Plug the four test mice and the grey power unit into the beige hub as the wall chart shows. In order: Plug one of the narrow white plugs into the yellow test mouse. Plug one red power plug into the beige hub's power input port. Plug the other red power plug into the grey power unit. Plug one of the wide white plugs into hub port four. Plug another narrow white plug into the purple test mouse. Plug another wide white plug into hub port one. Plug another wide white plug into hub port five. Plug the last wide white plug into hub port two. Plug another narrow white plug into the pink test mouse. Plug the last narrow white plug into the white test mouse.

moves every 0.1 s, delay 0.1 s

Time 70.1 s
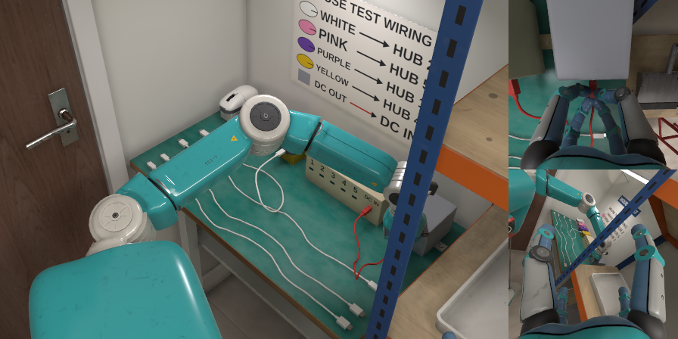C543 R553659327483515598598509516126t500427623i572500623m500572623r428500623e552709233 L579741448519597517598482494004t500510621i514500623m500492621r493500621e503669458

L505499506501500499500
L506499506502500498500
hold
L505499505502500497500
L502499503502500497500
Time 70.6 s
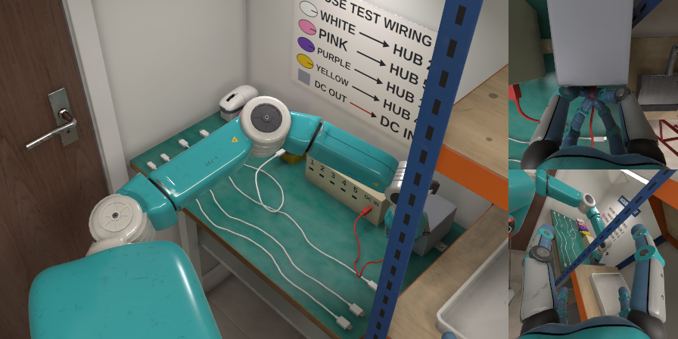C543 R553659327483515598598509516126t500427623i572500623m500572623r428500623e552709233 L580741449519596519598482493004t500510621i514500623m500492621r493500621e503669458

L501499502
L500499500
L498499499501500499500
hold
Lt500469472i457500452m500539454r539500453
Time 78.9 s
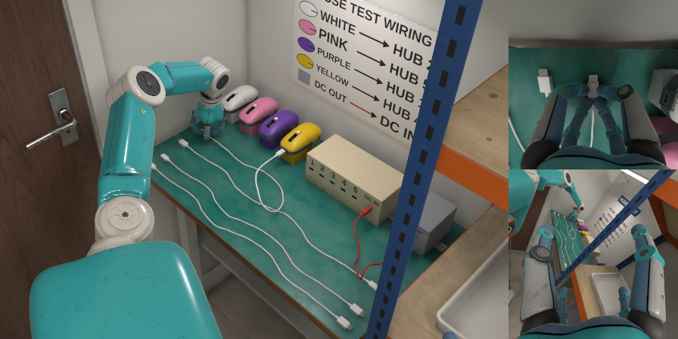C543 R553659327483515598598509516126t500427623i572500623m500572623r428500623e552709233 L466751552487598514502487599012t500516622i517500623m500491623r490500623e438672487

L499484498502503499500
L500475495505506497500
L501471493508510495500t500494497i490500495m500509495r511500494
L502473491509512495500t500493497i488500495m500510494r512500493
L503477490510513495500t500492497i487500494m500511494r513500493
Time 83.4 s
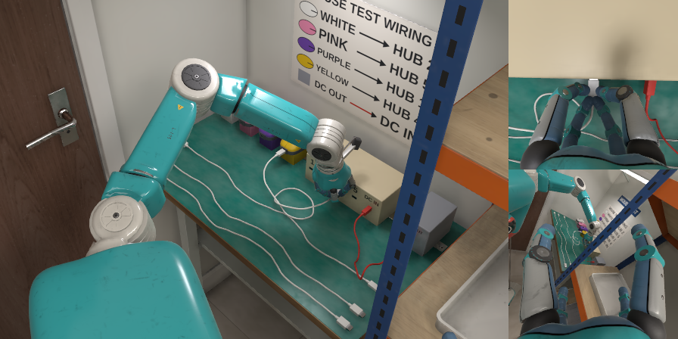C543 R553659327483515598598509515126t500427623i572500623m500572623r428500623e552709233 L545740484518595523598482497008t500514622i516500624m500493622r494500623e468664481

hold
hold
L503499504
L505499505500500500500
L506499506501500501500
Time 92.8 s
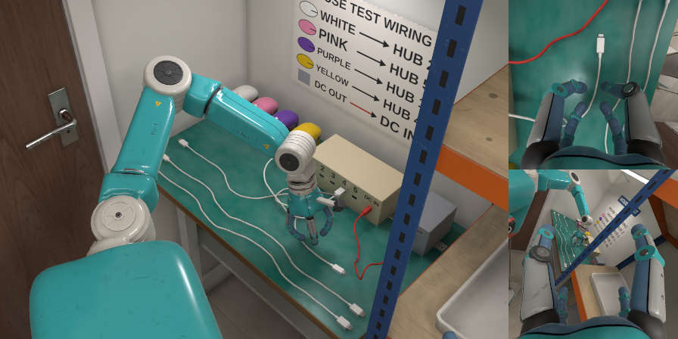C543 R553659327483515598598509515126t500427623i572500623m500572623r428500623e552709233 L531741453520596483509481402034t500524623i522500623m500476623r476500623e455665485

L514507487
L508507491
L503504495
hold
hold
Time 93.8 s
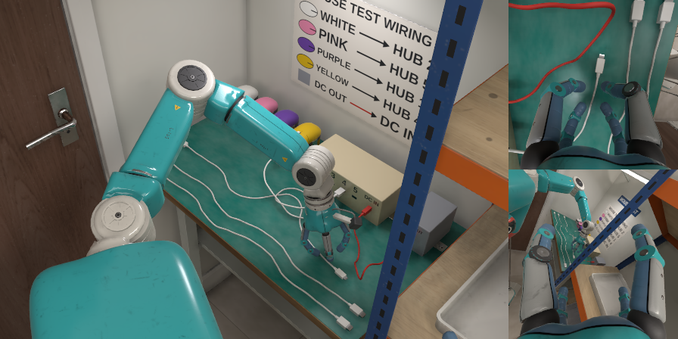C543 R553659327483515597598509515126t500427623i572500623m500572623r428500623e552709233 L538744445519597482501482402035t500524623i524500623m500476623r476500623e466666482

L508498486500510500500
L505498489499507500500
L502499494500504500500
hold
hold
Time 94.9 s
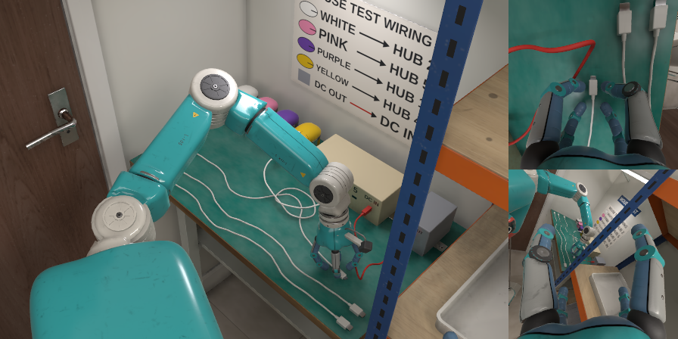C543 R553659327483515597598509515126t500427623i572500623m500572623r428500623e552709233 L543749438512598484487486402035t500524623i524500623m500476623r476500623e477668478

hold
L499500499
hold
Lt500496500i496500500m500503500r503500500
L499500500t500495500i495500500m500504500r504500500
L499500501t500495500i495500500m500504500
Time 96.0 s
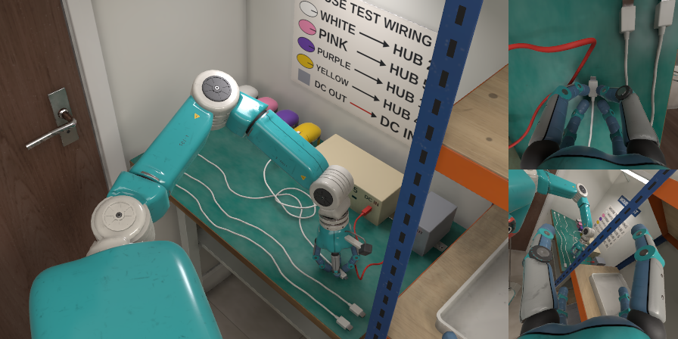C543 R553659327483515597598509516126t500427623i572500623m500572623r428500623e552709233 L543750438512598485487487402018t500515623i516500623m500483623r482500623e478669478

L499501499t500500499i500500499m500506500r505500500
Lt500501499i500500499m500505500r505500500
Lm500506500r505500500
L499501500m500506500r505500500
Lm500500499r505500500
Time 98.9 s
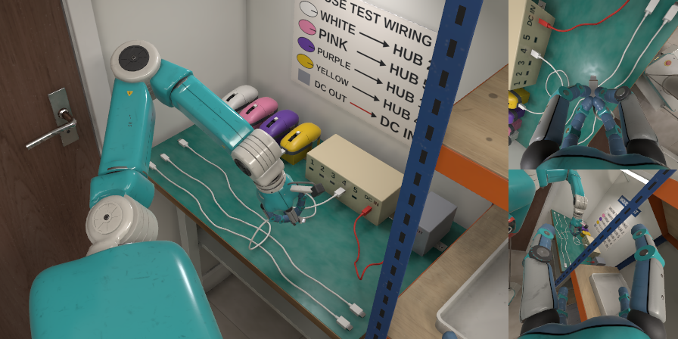C543 R553659327483515597598509516126t500427623i572500623m500572623r428500623e552709233 L515720450532593517546501411005t500512622i514500623m500493622r493500622e443654482

L464505540500482500500t500478485i468500475m500530474r530500474
L465505541500482501500t500478484i467500474m500531472r530500473
L466506542501482500500t500477484i466500473r531500472
L470506544501481499500t500476483i466500472m500532470r532500471
L474507545500481499500t500476482i465500470m500533469r533500469e469516491
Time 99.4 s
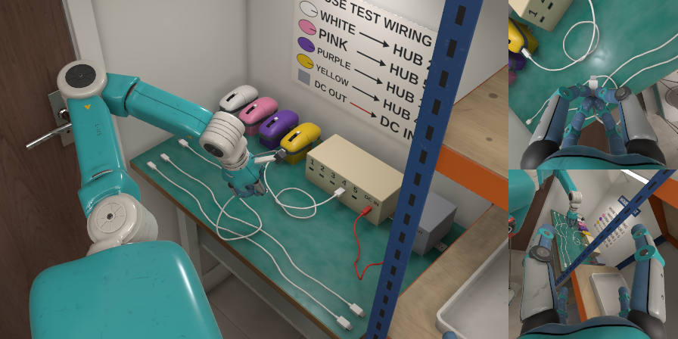C543 R553659327483515597598509516126t500427623i572500623m500572623r428500623e552709233 L496724473525593527573500432005t500512622i514500623m500493622r493500622e416664480

L479508547500481499500t500475481i464500469m500534467r533500468
L484508549500481498500t500474481i463500468r534500467
L489508550499482497500t500474480i463500467m500535465r534500466
L494509550498482495500
L497512548497483494500t500472478i461500464m500536462r536500463
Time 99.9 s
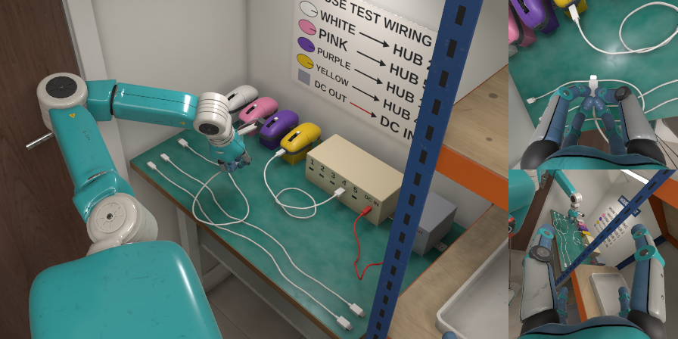C543 R553659327483515597598509516126t500427623i572500623m500572623r428500623e552709233 L487729499518593533592495462005t500512622i514500623m500493622r493500622e405669477

L498514544496484493500
L498514539494486491500t500471476i460500461m500538459r537500460
L498515532492488491500i460500460m500538458r538500459
L498513524493491492500t500470475i459500459m500538457r538500458
L499509515495494494500t500471477i460500462m500537460r537500461
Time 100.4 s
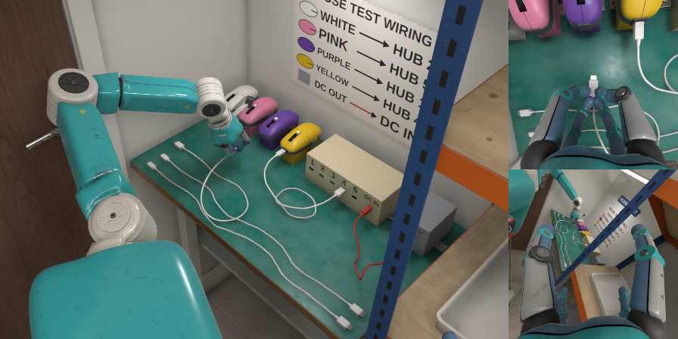C543 R553659327483515598598509515126t500427623i572500623m500572623r428500623e552709233 L486737520523593527597479490005t500512622i514500623m500493622r493500622e409668478

L499504507498497497500t500474480i463500467m500535465r534500466
L499500502m500535466
hold
hold
L507499505498499502500
L514500511497499503500
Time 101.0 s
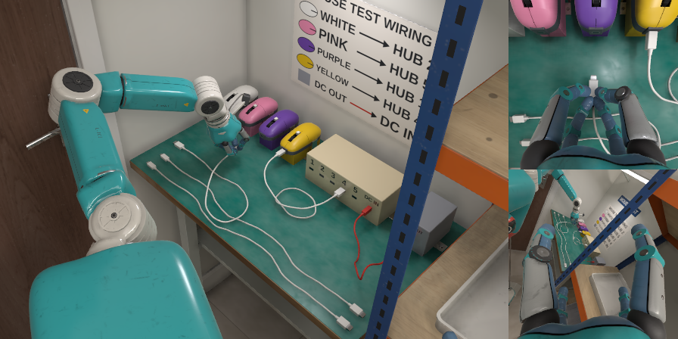C543 R553659327483515597598509515126t500427623i572500623m500572623r428500623e552709233 L486739523526593525597475494005t500512622i514500623m500493622r493500622e410668479

L520502515497500504500
L521501517497499504500
L517500515498499503500
L513500511
L508499508
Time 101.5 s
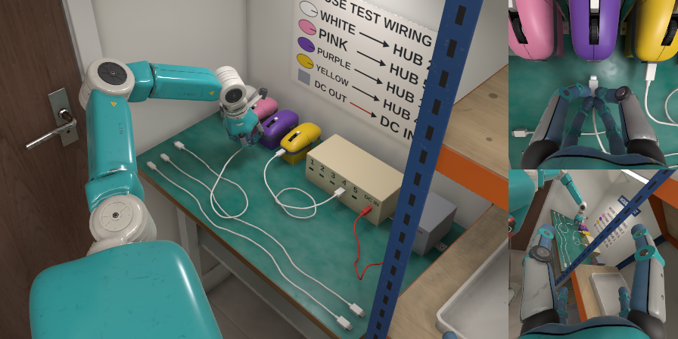C543 R553659327483515598598509515126t500427623i572500623m500572623r428500623e552709233 L495740531519596520598481497005t500512622i514500623m500493622r493500622e426665484

L504498505
L503498503
L503498503t500472478i461500464m500536462r536500463
L503498503
L504498504t500470475i459500458m500539456r538500457
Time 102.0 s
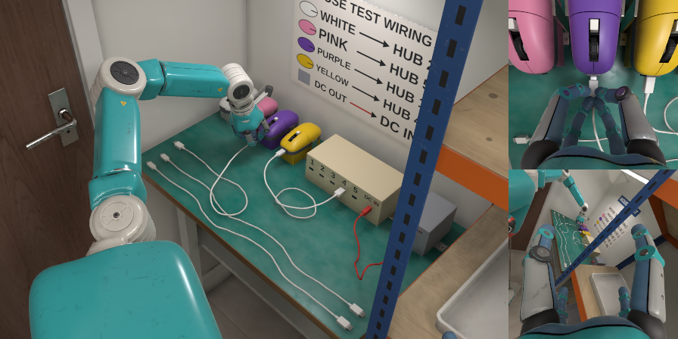C543 R553659327483515598598509515126t500427623i572500623m500572623r428500623e552709233 L497741534519596520598481497005t500512622i514500623m500493622r493500622e431665485

Lt500467470i457500451m500541449r540500450
Lt500466468i456500448m500541446r541500447
hold
hold
L504498503500500500500
L506499505
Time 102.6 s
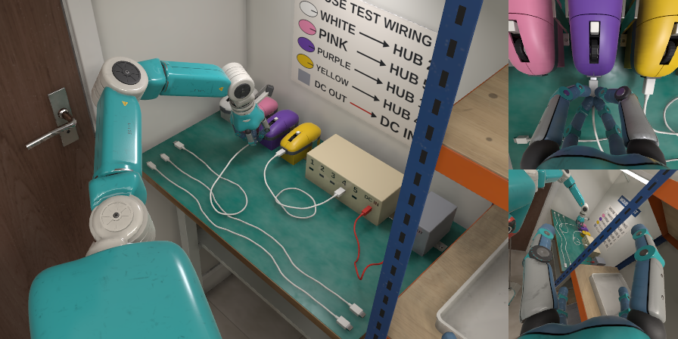C543 R553659326483515598598509516126t500427623i572500623m500572623r428500623e552709233 L498741534518596520598482497005t500512622i514500623m500493622r493500622e432665485

L507499506502500501500
L507499506503500501500
L505499504501500499500
L504499505499501497500
L503499504
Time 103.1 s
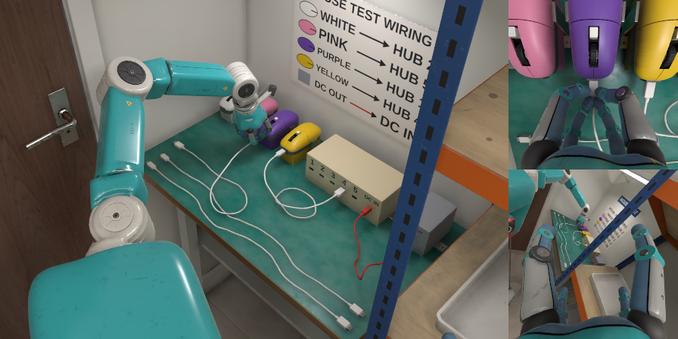C543 R552659326483515598598509516126t500427623i572500623m500572623r428500623e552709233 L499740535516597520599484498005t500512622i514500623m500493622r493500622e434665485

L502499502
L501499500
L500499499
L499499499
hold
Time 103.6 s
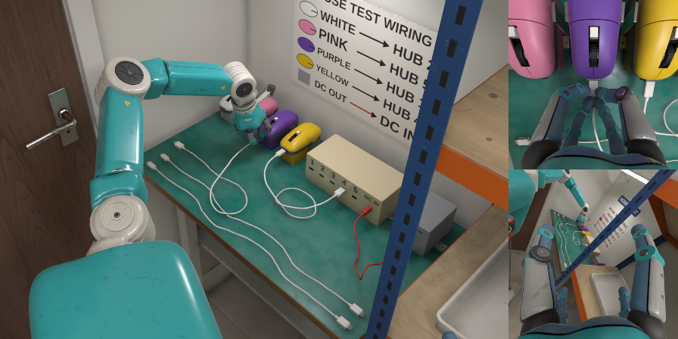C543 R553659327483515597598509516126t500427623i572500623m500572623r428500623e552709233 L499741535518596519598482497005t500512622i514500623m500493622r493500622e433665485

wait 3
L499499499
hold
hold
Lt500469472i458500454m500539453r539500454
Lt500483487i472500478m500523478r523500479
L499499498t500504499i499500497m500495498r495500498
L498499497t500512501i510500500m500483501r483500501
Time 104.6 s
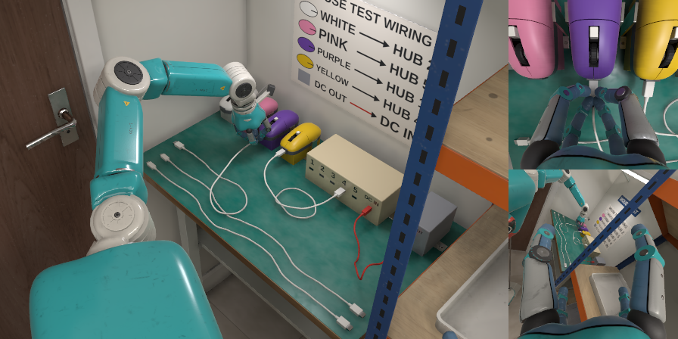C543 R553659327483515597598509516126t500427623i572500623m500572623r428500623e552709233 L499741535519596520598482497005t500512622i514500623m500493622r493500622e432665485

Lt500513502i512500501m500480502r481500502
L498498499500500500500i511500502m500485503
Lt500503501i505500501m500494501r494500501
Li501500500m500499500r499500500
Lt500499500i499500500m500501500r501500500
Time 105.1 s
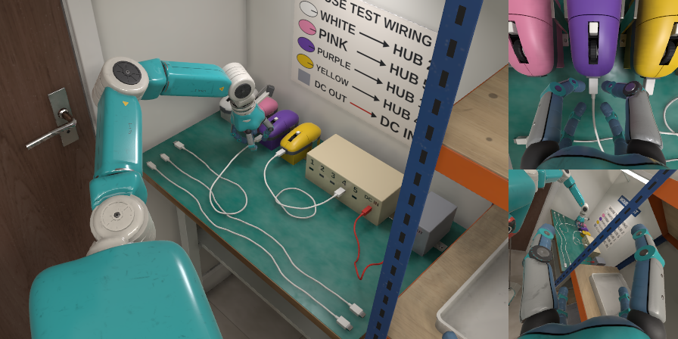C543 R553659327483515597598509516126t500427623i572500623m500572623r428500623e552709233 L498741534518596519598482497036t500525623i525500623m500475623r475500623e432665485

hold
L497492498501498500500
L492482496502496500500
L487476494503492498500
L483478494505486497500
L481483495506483497500
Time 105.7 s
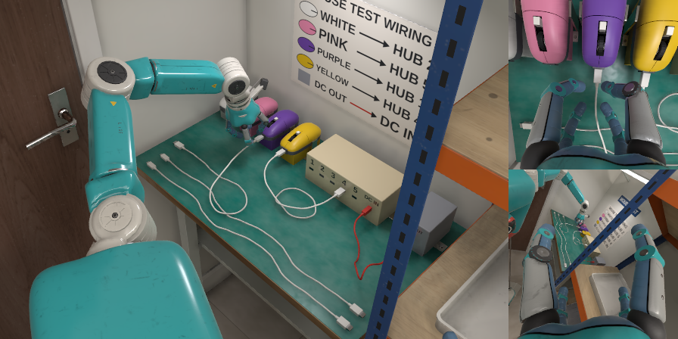C543 R553659327483515597598509516126t500427623i572500623m500572623r428500623e552709233 L494734532518595525598480505035t500524623i524500623m500476623r476500623e426665484

L480489497504482497500
L479493499502482497500
L478495500500481497500
L478497501499481497500
L478498502499481497500
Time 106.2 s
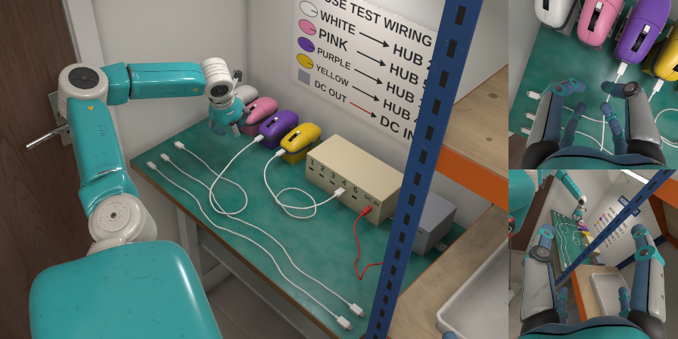C543 R553659327483515597598509516126t500427623i572500623m500572623r428500623e552709233 L483729532512593535589474537035t500524623i524500623m500476623r476500623e414666480

L478499502498481497500e488507496
L478499502497482497500
L478499503497482497500
L478500503498481498500
L478501503498481498500
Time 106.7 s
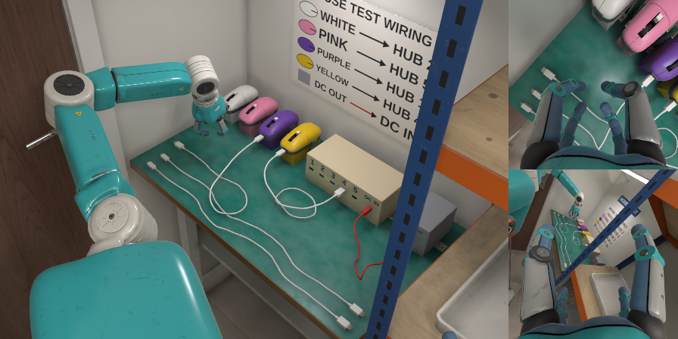C543 R553659327483515597598509516126t500427623i572500623m500572623r428500623e552709233 L471729533505594534569472567035t500524623i524500623m500476623r476500623e407669478

L479501503498481498500
L479502504497481498500
L480504504497481498500
L481506504498482499500
L483507504498482500500
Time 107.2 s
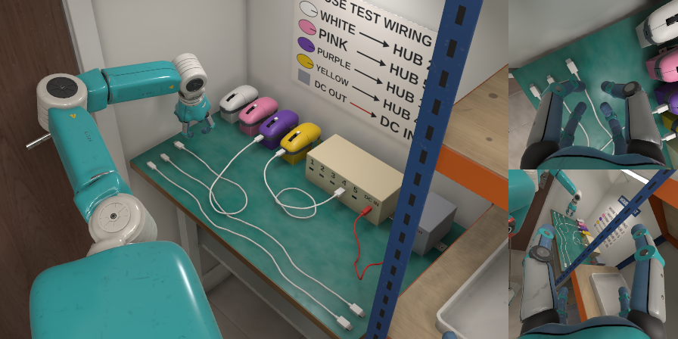C543 R553659327483515597598509516126t500427623i572500623m500572623r428500623e552709233 L460731535497595530540474588035t500524623i524500623m500476623r476500623e404669476

L484509505497481500500e503501502
L486512505497481500500e506502504
L488515505498482501500
L490517505497482503500
L493517505497484503500
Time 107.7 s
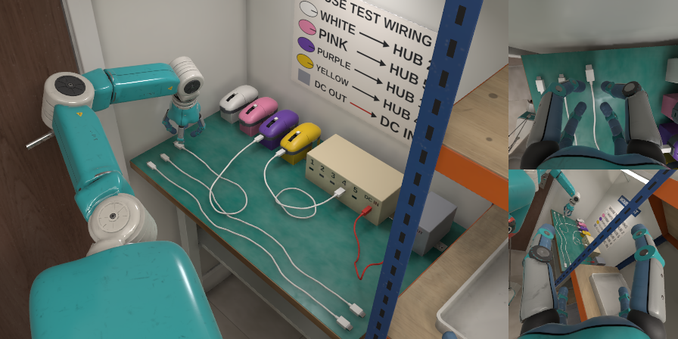C543 R553659327483515597598509515126t500427623i572500623m500572623r428500623e552709233 L452739537486596522507478597035t500524623i524500623m500476623r476500623e407669477

L497515505498488502500
L498510503499493501500
hold
L499500500
L500499500500500500500
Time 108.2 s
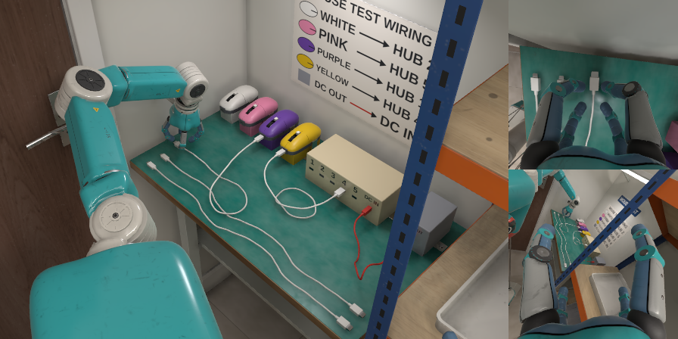C543 R553659327483515597598509515126t500427623i572500623m500572623r428500623e552709233 L450744539480597517492481598035t500524623i524500623m500476623r476500623e414668481

hold
hold
hold
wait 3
L501500499497501497500
L501503499493502493500
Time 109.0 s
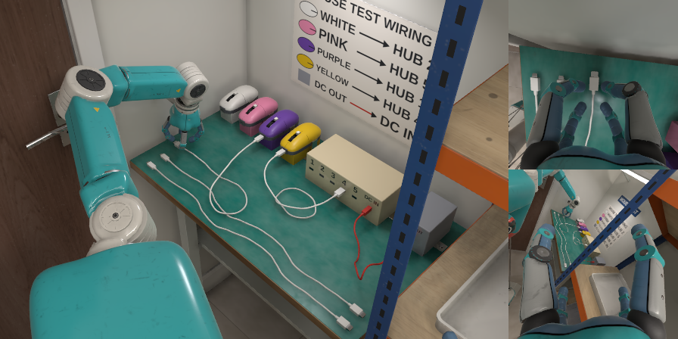C543 R553659327483515597598509516126t500427623i572500623m500572623r428500623e552709233 L450745539481597516492482598035t500524623i524500623m500476623r476500623e414668481

L501506498491503491500
L501508498491503490500
L501509498493503491500
L498511500494502493500
L495508500495501495500
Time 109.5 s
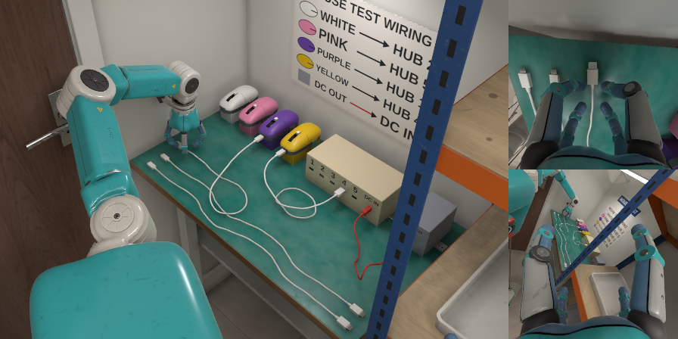C543 R553659326483514598598509516126t500427623i572500623m500572623r428500623e552709233 L453748537495600506495494600035t500524623i524500623m500476623r476500623e415668481

L491505499
L488502495
L486502493e491499496
L485501492e489496494
L485500491e487498494
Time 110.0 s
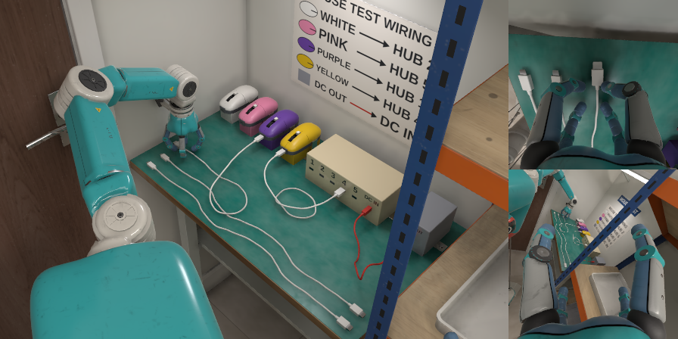C543 R553659327483515597598509516126t500427623i572500623m500572623r428500623e552709233 L451750535495600504498496600034t500524623i524500623m500476623r476500623e414668481

L487500494
L490498496
L491493499500497499500
L492486501503497502500
L493485502506498505500
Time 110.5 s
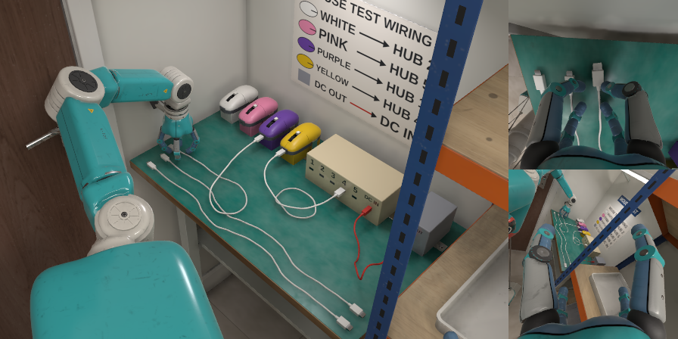C543 R553659327483515597598509516126t500427623i572500623m500572623r428500623e552709233 L448748533493600505497495600034t500524623i524500623m500476623r476500623e410667479

L496489502508499508500
L499494502508500508500
L500496502506500506500
hold
L500499500501500501500
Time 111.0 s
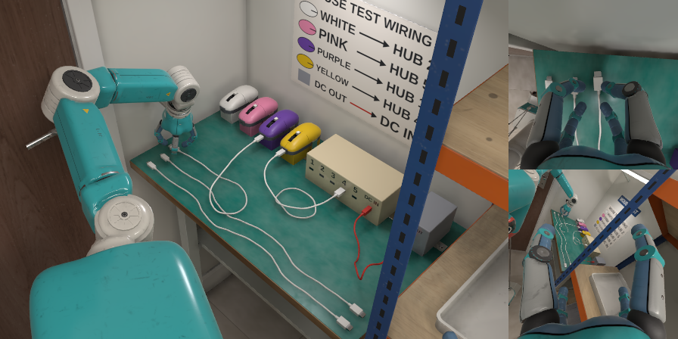C543 R553659327483515597598509516126t500427623i572500623m500572623r428500623e552709233 L446744534481597517497482598034t500524623i524500623m500476623r476500623e408666478

hold
hold
L500506503499498498500
L500513507497497496500
L500514506497498497500
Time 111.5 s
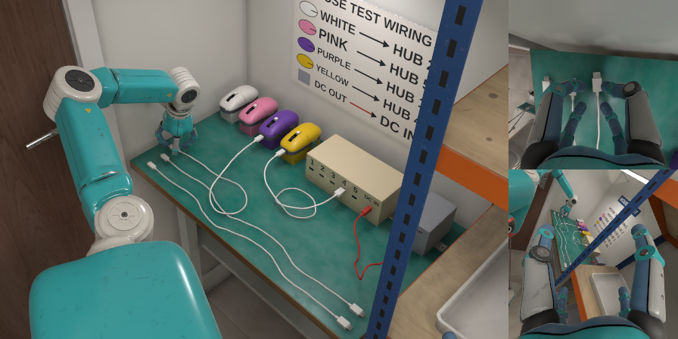C543 R553659327483515598598509515126t500427623i572500623m500572623r428500623e552709233 L446746535482597516495483598034t500524623i524500623m500476623r476500623e409666478

L500511503499499498500
L499505501500499499500
L499501500
hold
hold
L500500500500499500500t500495500i495500500m500504500r504500500
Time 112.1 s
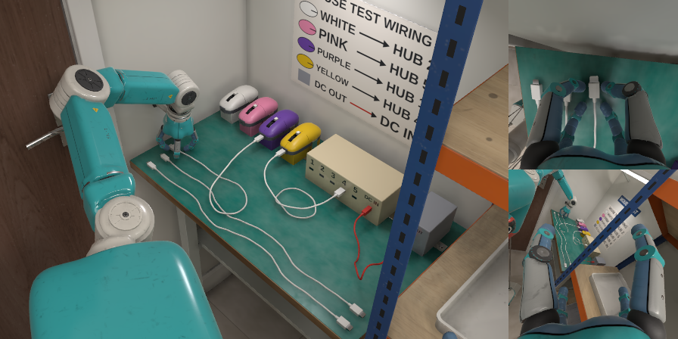C543 R553659327483515598598509516126t500427623i572500623m500572623r428500623e552709233 L446750537484598513493485599034t500524623i524500623m500477623r476500623e412667480

L501500500500498500500
L500500501500498500500t500495500i495500500m500504500r504500500
L499500501t500495500i494500500m500504501r504500501
Lt500495500i495500500m500504501r504500501
Lt500495500i494500500m500504500r504500500
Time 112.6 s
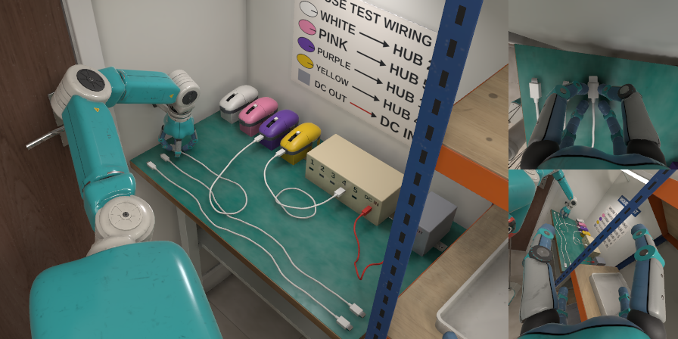C543 R553659327483515598598509516126t500427623i572500623m500572623r428500623e552709233 L447750537484598513490486598022t500517623i518500624m500482623r481500623e413667480

L499501500t500501500i499500500m500506500r506500500
L499501500i500500499m500506500r506500500
Lm500505500r505500500
L499501500m500506500r506500500
Lm500501500r504500500
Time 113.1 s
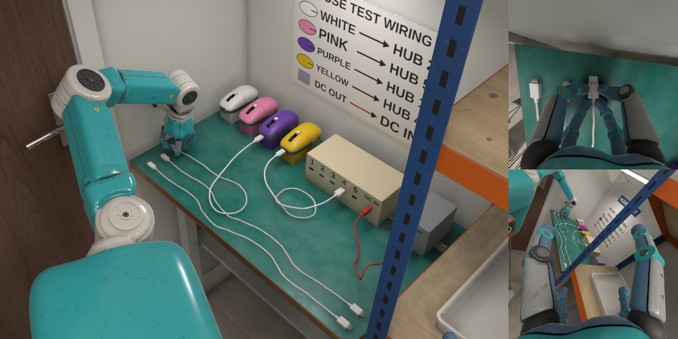C543 R553659327483515598598509516126t500427623i572500623m500572623r428500623e552709233 L447751537484598513490485598016t500518623i517500623m500488624r487500624e413667480

Lt500493497i490500496m500509495r509500495
Lt500492497i489500496m500510495r509500495
Lm500509495r508500495
hold
hold
L499492500501501500500i490500495m500509495r509500495
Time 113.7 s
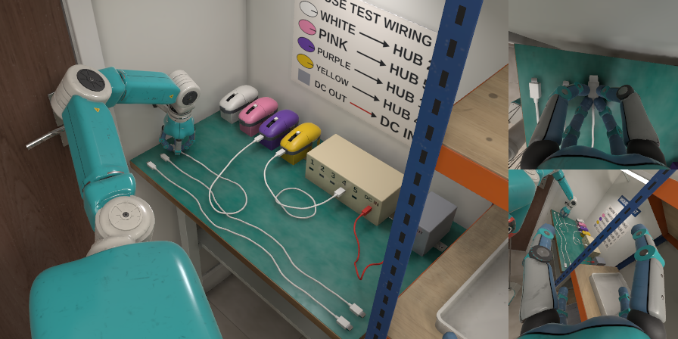C543 R553659327483515598598509516126t500427623i572500623m500572623r428500623e552709233 L447751537484598513490485598011t500515623i516500623m500490623r490500623e413667480

L499483498502503499500t500493497i488500494m500510494r510500494
L501475495504507497500t500492496i487500494m500511494r511500494
L502471493507511496500t500491496i486500494m500512494r511500494e472500485
L503473491509514495500t500490495i485500492m500513492r513500492
L505477490510515496500t500489495i484500491m500514492r514500492
